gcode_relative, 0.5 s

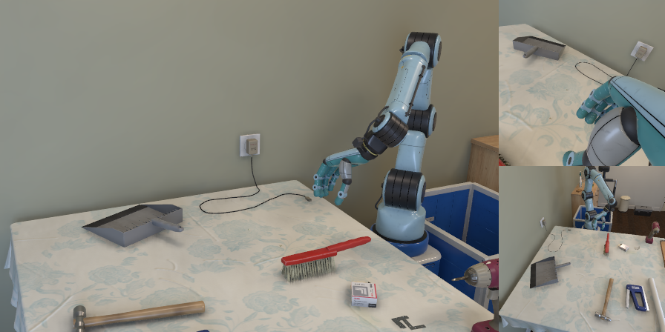R 632 125 174, 32 8 -94, 27 -96 1, 56, tips 18 19 148, 25 92 149, 5 93 149, -15 93 145, -33 96 130. Camera 1496 1452 815, -39 -86 -33, -91 41 1

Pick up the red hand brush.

G91 G1 X40.0 Y74.9 Z-45.9 A0.5 B-3.8 C-11.9 S55.8
